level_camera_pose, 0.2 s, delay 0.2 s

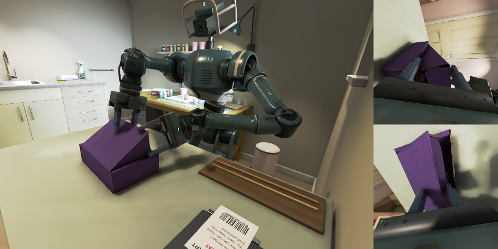R -201 217 555, -15 97 -18, 65 24 72, 49. L -115 228 493, -78 19 -59, -35 -92 17, 75. Base. Camera 342, 1 32 95, 100 -4 0
R450554389485597482565524572049 L471557373422519441465408517075 B500500500

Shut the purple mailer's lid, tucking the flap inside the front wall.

R451559390484597482565525572044 L471561373422520440464408516074
